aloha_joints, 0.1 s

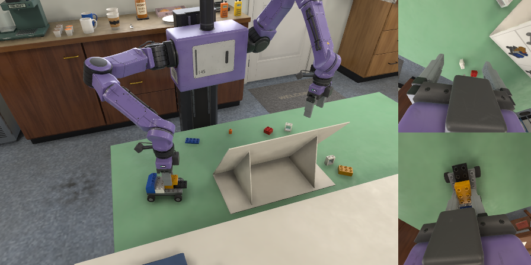R joints 110 60 54 97 -58 -84 -12, 514 -341 77, 0 0 -100, 93 -37 0, 31. L joints 158 14 -5 115 -4 -49 39, 449 319 161, 0 0 -100, 39 -92 0, 94. Torso joints 654. Base. Camera 1169 -444 787, -75 26 -62, 35 94 -3
[2.759, 0.252, -0.088, 2.011, -0.077, -0.859, 0.674, 1.00, 1.924, 1.055, 0.945, 1.695, -1.005, -1.470, -0.206, 0.33, 0.654, 0.000, 0.000, 0.000]

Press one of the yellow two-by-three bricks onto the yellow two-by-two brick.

[2.758, 0.251, -0.087, 2.010, -0.076, -0.860, 0.674, 1.00, 1.922, 1.055, 0.944, 1.693, -1.007, -1.466, -0.209, 0.20, 0.654, 0.000, 0.000, 0.001]
